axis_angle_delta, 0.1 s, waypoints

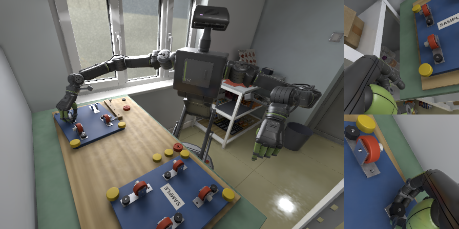R 490 -578 46, 0 0 -100, 99 11 0, 19, tips 16 30 124, 23 63 124, 6 64 124, -9 41 62, -21 39 56. L 476 332 177, 0 0 -100, -99 17 0, 14, tips 15 -26 124, 15 -67 125, 6 -43 74, -9 -40 66, -21 -39 59. Base. Camera 972 176 565, -81 -28 -52, -37 92 8

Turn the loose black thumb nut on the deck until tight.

right position: 0.1 0.0 0.0; rotation: 0.00 0.00 -1.00 17.0; gripper: 0.4; thumb: 0.0 1.5 -0.4; index: 0.0 -0.5 -0.1; middle: 0.0 -0.5 -0.2; ring: -0.1 0.0 -0.2; little: 0.0 0.1 -0.2
left position: 0.1 0.0 0.0; rotation: -0.71 -0.37 0.60 0.5; gripper: 1.4; thumb: -0.1 0.0 0.0; index: -0.1 -0.1 0.0; middle: 0.0 0.0 0.0; ring: 0.0 0.0 0.0; little: 0.0 0.0 0.1
base: 0.0 0.0 0.1
